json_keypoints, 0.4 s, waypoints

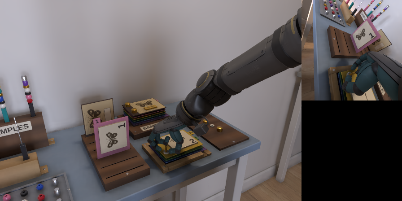R 444 -30 33, 0 0 -100, 82 57 0, 9, tips 15 24 91, 14 55 92, 5 36 60. Base. Camera 48 268 399, 77 -50 -40, -55 -84 -2
{"arm": {"points": [443.8, -30.4, 153.1, 432.2, -38.9, 33.1, 456.2, -22.1, 33.2], "thumb": [14.6, 23.6, 90.6], "index": [14.5, 54.7, 91.8], "middle": [5.2, 36.3, 60.3]}, "base": [0.0, 0.0, 0.000]}

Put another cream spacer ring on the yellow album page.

{"arm": {"points": [445.7, -36.7, 174.4, 433.0, -46.1, 54.3, 459.2, -27.5, 54.4], "thumb": [14.7, 21.6, 90.6], "index": [14.4, 56.8, 91.8], "middle": [5.2, 36.7, 61.8]}}
